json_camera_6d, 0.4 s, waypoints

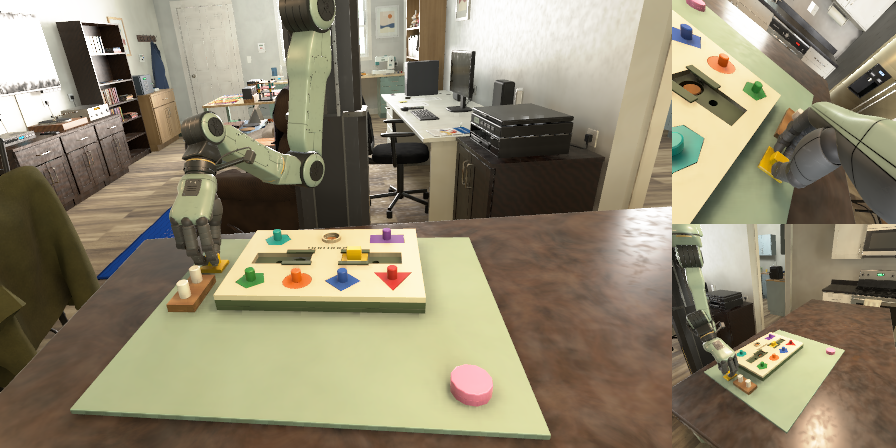R -259 62 833, 7 91 42, -10 42 -90, 14, tips 20 38 149, 31 71 150, 8 70 151, -13 48 80. Base. Camera 426, -7 -91 -41
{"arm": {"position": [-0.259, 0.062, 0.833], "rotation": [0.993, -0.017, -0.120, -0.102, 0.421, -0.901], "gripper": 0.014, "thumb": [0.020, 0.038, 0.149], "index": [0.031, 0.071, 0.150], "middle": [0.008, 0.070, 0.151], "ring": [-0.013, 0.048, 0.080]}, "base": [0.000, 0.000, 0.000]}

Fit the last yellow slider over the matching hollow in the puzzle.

{"arm": {"position": [-0.259, 0.062, 0.833], "rotation": [0.993, -0.018, -0.120, -0.102, 0.421, -0.901], "gripper": 0.000, "thumb": [0.021, 0.054, 0.144], "index": [0.030, 0.065, 0.149], "middle": [0.007, 0.063, 0.148], "ring": [-0.013, 0.048, 0.076]}, "base": [0.000, 0.000, 0.000]}
